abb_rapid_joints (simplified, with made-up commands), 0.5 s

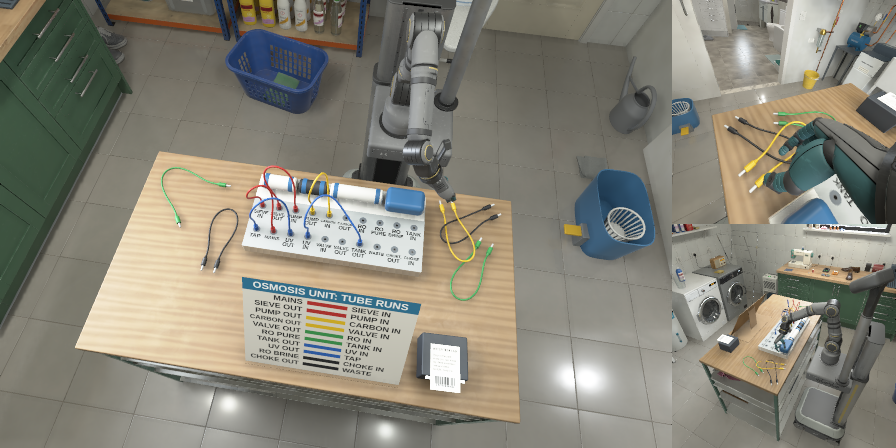R joints 2 5 7 119 42 55 -44, 380 150 139, -47 26 -85, 77 59 -24, 17, tips 13 19 105, 13 61 105, 5 37 63. Torso joints 565. Base. Camera 1069 -107 1191, -45 -5 -89, -14 99 2
MoveAbsJ [1.6,5.0,6.6,119.1,42.0,54.8,-44.1], v10, fine, tool0;
g_MoveTo 17.5;
Set_thumb [12.7,18.7,104.8];
Set_index [12.9,60.7,105.2];
Set_middle [5.4,36.9,62.6];
Set_torso [564.7];
Set_base [0.0,0.0,0.0];

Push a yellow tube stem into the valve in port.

MoveAbsJ [-2.9,29.7,11.7,92.4,32.6,74.5,-56.2], v300, fine, tool0;
g_MoveTo 17.7;
Set_thumb [12.8,18.7,104.9];
Set_index [12.9,60.5,105.4];
Set_middle [5.4,37.0,62.7];
Set_base [0.0,0.2,0.0];
